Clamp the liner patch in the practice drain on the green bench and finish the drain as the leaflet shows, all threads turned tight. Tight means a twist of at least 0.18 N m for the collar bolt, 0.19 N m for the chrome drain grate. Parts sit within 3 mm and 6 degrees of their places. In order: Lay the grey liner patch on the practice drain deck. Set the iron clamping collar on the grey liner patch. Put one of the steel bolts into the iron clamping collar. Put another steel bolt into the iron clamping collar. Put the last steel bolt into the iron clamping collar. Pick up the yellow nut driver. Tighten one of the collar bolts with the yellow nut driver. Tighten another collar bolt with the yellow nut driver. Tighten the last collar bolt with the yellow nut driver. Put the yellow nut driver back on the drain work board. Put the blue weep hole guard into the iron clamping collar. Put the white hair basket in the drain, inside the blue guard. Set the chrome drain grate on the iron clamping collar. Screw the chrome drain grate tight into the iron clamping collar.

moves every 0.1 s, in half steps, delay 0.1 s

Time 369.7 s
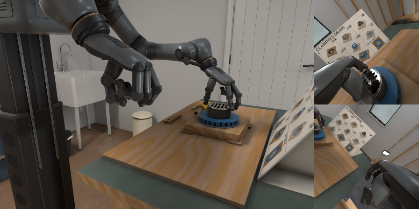C516 R486530351500600500597500475009t517529607i525564609m506544575r487540567e399434316 L553555443501600499413501550093t516509623i528400626m506397625r487460567e470508520

L498500500500386498500
L498500498500382498500
L498500498502382498500
L498500496502384500500e523504386
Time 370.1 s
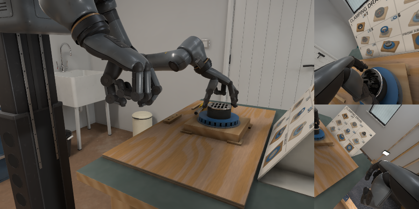C516 R486530351500600500597500475009t517529607i525564609m506544575r487540567e399434316 L553555443502600499402501478093t516509623i528400626m506397625r487460567e464517503

L498500496500382500500e542484393
L500498498502384500500
L498496498502398502500
L494498495502440502500
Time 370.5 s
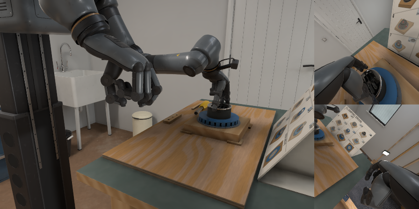C516 R486530351500600500597500475009t517529607i525564609m506544575r487540567e399434316 L553556443501600501452501412093t517509623i528400626m506397625r487460567e470515480

hold
hold
hold
hold
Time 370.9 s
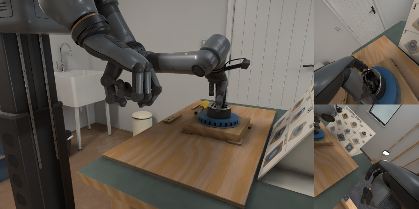C516 R486530351500600500597500475009t517529607i525564609m506544575r487540567e399434316 L553555443501600502467502406093t516509623i528400626m506397625r487460567e473512471

Lt500498500i500498499
Lt500492500i500504499m500506499
L500500500500504500500t500487500i499508499m500511500
L500498502500508500500t500488500m500512500
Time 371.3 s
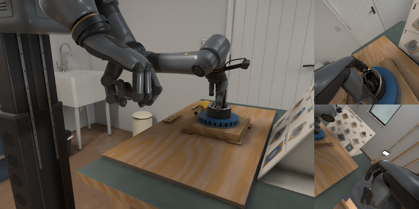C516 R486530351500600500597500475009t517529607i525564609m506544575r487540567e399434316 L553556443501600502466502406081t517502623i528405625m506403624r487460567e473512472

L500498502500520500500t500499500i500497499m500502500
L500498502500536498500t500486501i500503501m500504500r500500499
L500500504500570498500t501473500i499511502m500511500r500500497e479524576
L502500504500600498500t502462498i499516502m500517499
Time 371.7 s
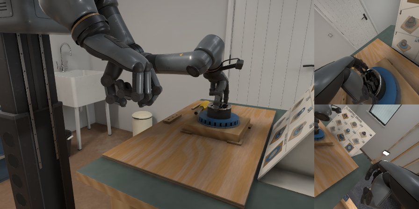C516 R486530351500600500597500475009t517529607i525564609m506544575r487540567e399434316 L553555443501600502447502415079t517500623i528405625m506405624r487460566e471514475

L501500506500614498500r500500497e476512624
L501502506502616500500t502461496i499516500m500518498r500500497
L504502504502618500500m500518498r500500497e497478624
L504504504500618500500r500500497
